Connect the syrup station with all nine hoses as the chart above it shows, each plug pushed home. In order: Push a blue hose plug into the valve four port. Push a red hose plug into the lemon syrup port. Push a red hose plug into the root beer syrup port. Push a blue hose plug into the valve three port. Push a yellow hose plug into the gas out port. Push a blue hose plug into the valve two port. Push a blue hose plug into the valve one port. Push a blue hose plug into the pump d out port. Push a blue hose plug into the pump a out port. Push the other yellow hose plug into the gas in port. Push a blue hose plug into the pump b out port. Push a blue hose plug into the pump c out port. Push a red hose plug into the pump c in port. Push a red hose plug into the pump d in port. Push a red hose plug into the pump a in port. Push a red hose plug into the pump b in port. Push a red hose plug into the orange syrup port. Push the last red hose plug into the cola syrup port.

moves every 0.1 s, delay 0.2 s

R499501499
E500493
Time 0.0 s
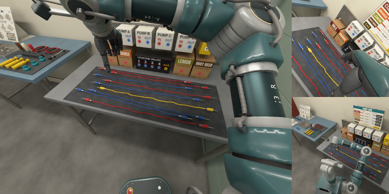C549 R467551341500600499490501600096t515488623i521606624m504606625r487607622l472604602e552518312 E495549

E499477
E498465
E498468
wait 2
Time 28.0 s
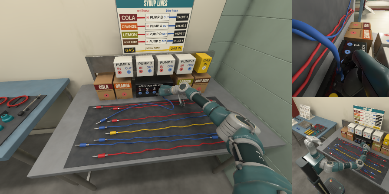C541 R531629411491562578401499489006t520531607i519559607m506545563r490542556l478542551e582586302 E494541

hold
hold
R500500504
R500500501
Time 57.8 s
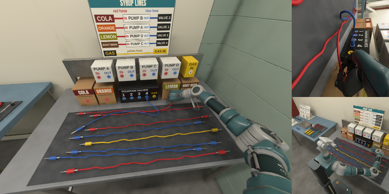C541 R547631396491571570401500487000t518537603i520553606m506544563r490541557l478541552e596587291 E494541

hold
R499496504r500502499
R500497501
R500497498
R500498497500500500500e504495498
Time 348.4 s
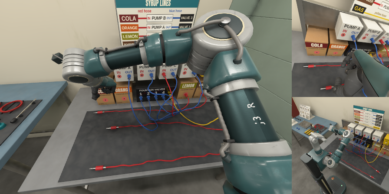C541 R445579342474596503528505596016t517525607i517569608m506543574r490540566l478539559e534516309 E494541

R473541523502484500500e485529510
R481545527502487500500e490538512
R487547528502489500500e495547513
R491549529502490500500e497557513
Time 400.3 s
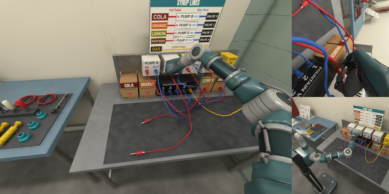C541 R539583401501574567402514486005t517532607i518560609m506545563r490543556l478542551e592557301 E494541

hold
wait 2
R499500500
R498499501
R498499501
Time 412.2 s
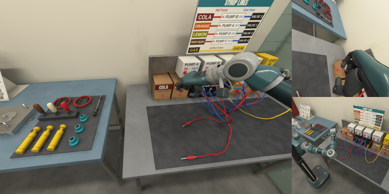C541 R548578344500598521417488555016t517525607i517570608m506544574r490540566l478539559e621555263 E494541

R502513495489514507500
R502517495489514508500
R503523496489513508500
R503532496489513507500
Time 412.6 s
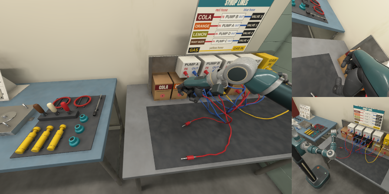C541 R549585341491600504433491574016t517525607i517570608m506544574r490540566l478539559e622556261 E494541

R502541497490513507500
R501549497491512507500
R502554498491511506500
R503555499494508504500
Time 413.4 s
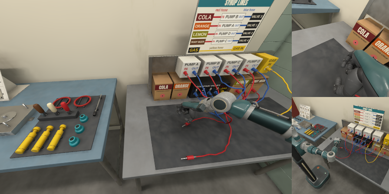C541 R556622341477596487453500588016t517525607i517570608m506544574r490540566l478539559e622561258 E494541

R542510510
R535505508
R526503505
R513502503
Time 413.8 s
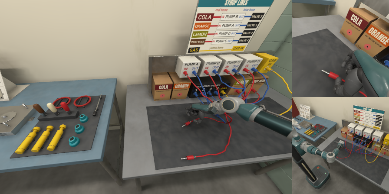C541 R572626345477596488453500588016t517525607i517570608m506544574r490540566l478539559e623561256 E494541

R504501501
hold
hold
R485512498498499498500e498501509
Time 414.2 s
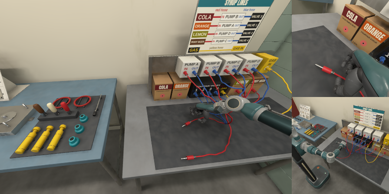C541 R574626346477597488453500588016t517525607i517570608m506544574r490540566l478539559e623561255 E494541

R473525498496498497500e494505519
R474530499496498498500
R487529498
R496519498500500499500
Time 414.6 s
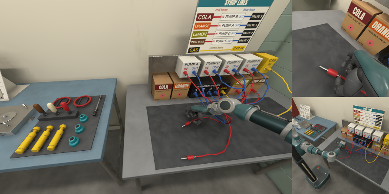C541 R567634345480596483451505587016t517525607i517570608m506544574r490540566l478539559e621563261 E494541

hold
hold
hold
R499500499
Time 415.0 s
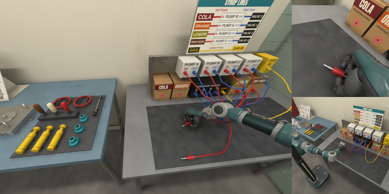C541 R566639345481597483451506587016t517525607i517570608m506544574r490540566l478539559e621564263 E494541

hold
hold
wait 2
R499502499
hold
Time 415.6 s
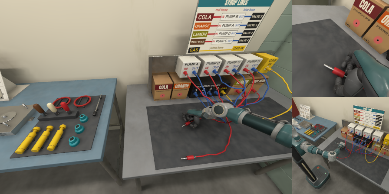C541 R566639345481597483451505587016t517525607i517570608m506544574r490540566l478539559e621564262 E494541

R499502500
hold
hold
hold
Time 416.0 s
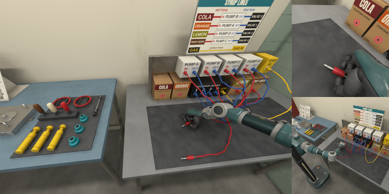C541 R566639345481597483451505587016t517525607i517570608m506544574r490540566l478539559e621565263 E494541

Rt500505500i500495500
hold
Ri501495500
Ri501495500
Ri501495500
Rt500501500i500495500
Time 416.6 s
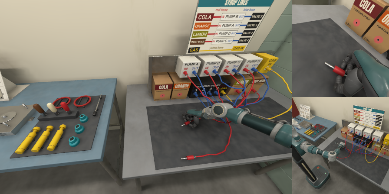C541 R566639345481597483451505587009t517530607i518565608m506544574r490540566l478539559e621565263 E494541

Rt500503500i500495500
Rt501503498i501496498
Rt502512494i503488493m500500498r500501498l501500498
Rt502520488i504481486m500500497r500500497
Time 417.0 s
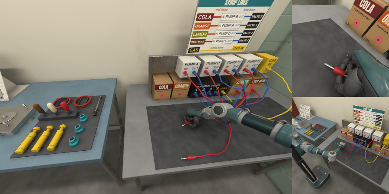C541 R566639345481597483451505587006t517531607i518560609m506544574r490540566l478539559e621565263 E494541

R498492497t503522487i504479485m500500497l501500497
R495478493t503522488i503478485m500500497r500500497
R488468484t503522488i504478486m500500497r500500497l500500498
R479466472m500500497r500500497l500500498
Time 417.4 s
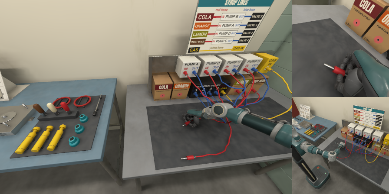C541 R565637344480597483451505587003t517533605i519559607m506544571r490540563l479539557e621563261 E494541

R473467463i505478485m500500497r500500497l500501498
R471468460
R478476469m500500497r500501497l500501498
R489488485
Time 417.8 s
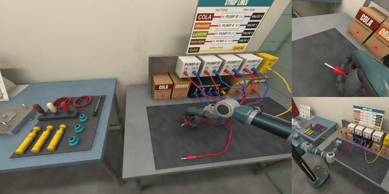C541 R555621330481597484451505587003t517534605i518559608m506544567r491540559l479540554e624558252 E494541

R497498496i505477484m500500497l500501498
Rm500501498r499501499
hold
hold
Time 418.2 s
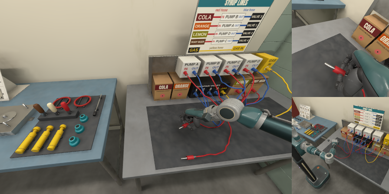C541 R553618327481597483451505587003t517534605i518559608m507544564r490541557l478541552e625557250 E494541

Rm500501499r500502499 B500508500
B500522500
R497500499500500500500 B500535500
R495499499 B500538500
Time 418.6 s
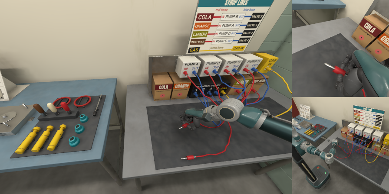C541 R552619327480597483451505587003t517534605i519559608m506545563r490543556l478541551e623557250 E494541

B500529500
hold
hold
hold
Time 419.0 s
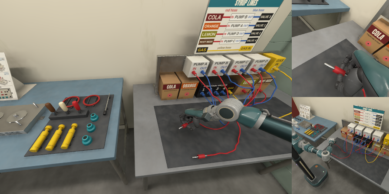C541 R553618327481597483451506587003t517534605i519559608m506546563r490543556l478541551e626557250 E494541

hold
hold
hold
hold
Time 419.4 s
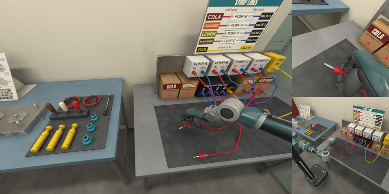C541 R553618327480597483451505587003t517534605i519559608m506546563r490543556l478541551e625557250 E494541

hold
R508497503500505500500
R518494507500510500500
R524493508501515500500
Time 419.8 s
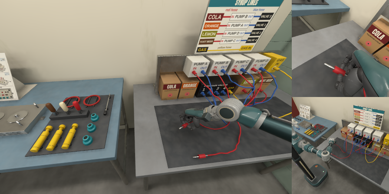C541 R554618327480597483453506588003t517534605i519559608m506546563r490543556l478541551e625557250 E494541

R525494508501518499500
R523496507501519499500
R521497506501519500500
R518499504501519500500t504521489i505477483
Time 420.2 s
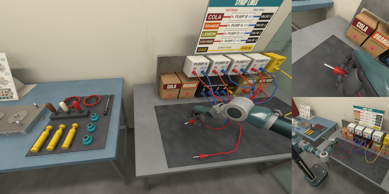C541 R564615331477597489476505597003t517534605i519559608m506546563r490543556l478541551e626555244 E494541

R518499504500519499500
R516500504500518499500
R516500504501518499500
R515501504501519500500
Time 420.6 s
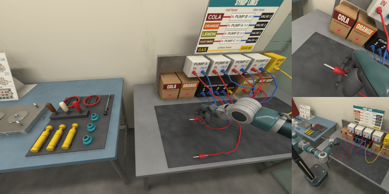C541 R573615334476597497506504600004t517534606i518559608m506546563r490543556l478541551e626554241 E494541

R514501504501519500500
R511500506500519499500
R510500507500519499500t504523486i505477484
R508500509501519500500
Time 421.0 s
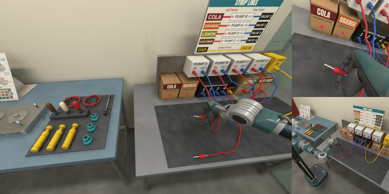C541 R579615337477597505533504594004t517534606i518559608m506546563r490543556l478541551e626554241 E494541

R508501509501519500500
R506501511500519499500
R505501512500519499500
R504501512501519499500
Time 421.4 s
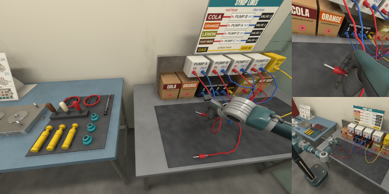C541 R582615341479597511555503583003t517534605i518559608m506546563r490543556l478541551e625556247 E494541

R503501513501519499500
R501501514500519500500
R500500515500519500500
R500500515501519499500e490506529
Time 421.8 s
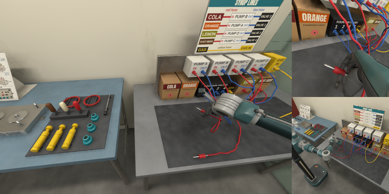C541 R584615347483597517576502565003t517534605i518559608m506546563r490543556l478541551e623559256 E494541

R500501516501518499500
R500502518500518500500
R500504519500519500500
R499505521501519499500
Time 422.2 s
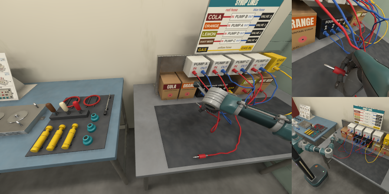C541 R585616356489597521592501539003t517534605i518559608m506546563r490543556l478541551e619563268 E494541

R498508524501518499500
R497513529500516499500
R497518532500513500500
R497522531500508500500
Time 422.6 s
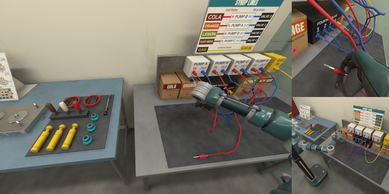C541 R584620367496597523599500515003t517534605i518559608m506546563r490543556l478541551e610567282 E494541

R497522528e479508522
R497519523e483505517
R497514517
R498508509
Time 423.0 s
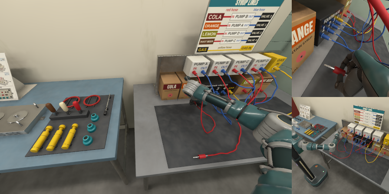C541 R583629378497597523599500510003t517534605i518559608m506546563r490543556l478541551e601571292 E494541

hold
hold
hold
hold
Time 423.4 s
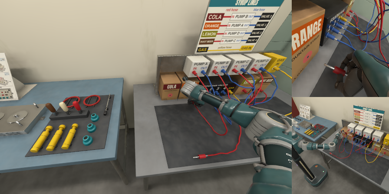C541 R583630380497597524599500511003t517534605i518559608m506546563r490543556l478541551e599572293 E494541

hold
hold
R500499499
hold
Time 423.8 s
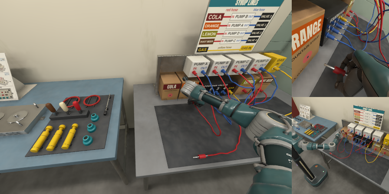C541 R583630380497597524599500511003t517534605i518559608m506546563r490543556l478541551e599572293 E494541

hold
hold
hold
hold
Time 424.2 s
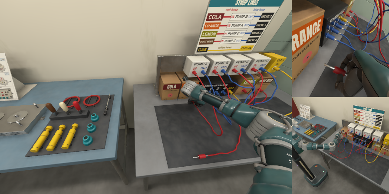C541 R583630380497597524599500511003t517534605i518559608m506546563r490543556l478541551e599572293 E494541

hold
hold
hold
hold
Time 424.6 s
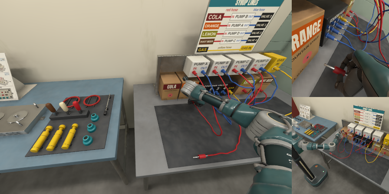C541 R583630380497597524599500511003t517534605i518559608m506546563r490543556l478541551e599572293 E494541

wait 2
R497503511499502499500
R496505523497503499500
R494504526497503500500
R496501520
R498500510
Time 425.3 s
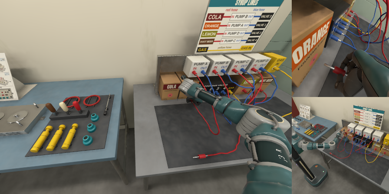C541 R582631388498598520600500507003t517534605i518559608m506546563r490543556l478541551e591573299 E494541

R500499503500500499500
hold
hold
hold
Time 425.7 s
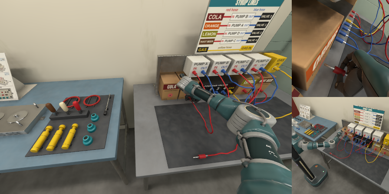C541 R582631390499598520600500507003t517534605i518559608m506546563r490543556l478541551e588573302 E494541

hold
hold
hold
hold
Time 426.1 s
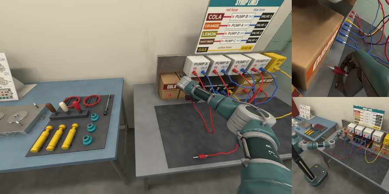C541 R582631390499598520600500507003t517534605i518559608m506546563r490543556l478541551e588573302 E494541

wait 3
R499500500
R499500501
R498500503
R498500504
R498500504
R499500504
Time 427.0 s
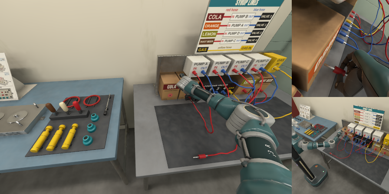C541 R582631391499598520600500507003t517534605i518559608m506546563r490543556l478541551e587573303 E494541

R499499504
R498499505
R498499505
R498500505
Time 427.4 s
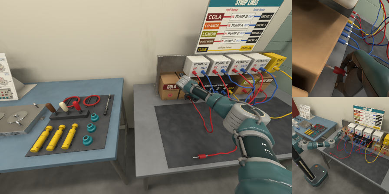C541 R582631394499598520600500507003t517534606i518559608m506546563r490543556l478541551e585573304 E494541

R498500504
R499500498
R499499497
hold
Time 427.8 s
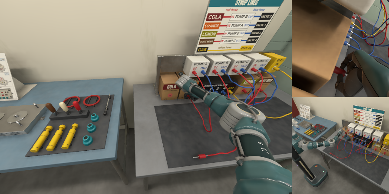C541 R582631395499598520600500507003t516534605i518559608m506546563r490543556l478541551e583574305 E494541

hold
hold
hold
hold
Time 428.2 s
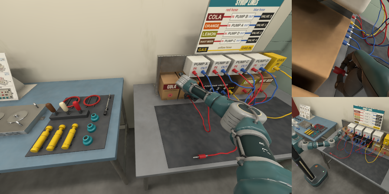C541 R582631395499598520600500507003t517534605i518559608m506546563r490543556l478541551e584574305 E494541

hold
R499500500
R499501501
R497500507
R495499513
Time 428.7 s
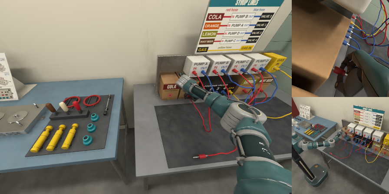C541 R582631395499598520600500507003t516534605i518559608m506546563r490543556l478541551e583574305 E494541

R493499518
R494500518
R495499516
R496500509
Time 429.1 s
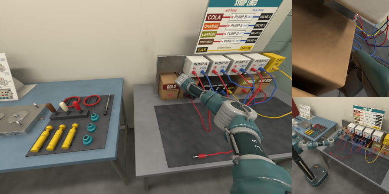C541 R581631401499598520600500506003t514535605i518560608m506546563r490543556l478541551e577574309 E494541

hold
hold
R499501499
R502501494
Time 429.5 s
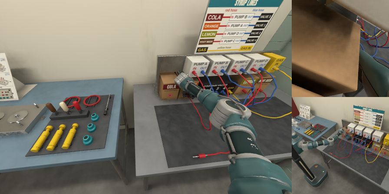C541 R581631401499598520600499506003t514535605i518560609m506546563r490543556l478541551e575574310 E494541

R502502494
hold
hold
R500501497t504517491i504481488
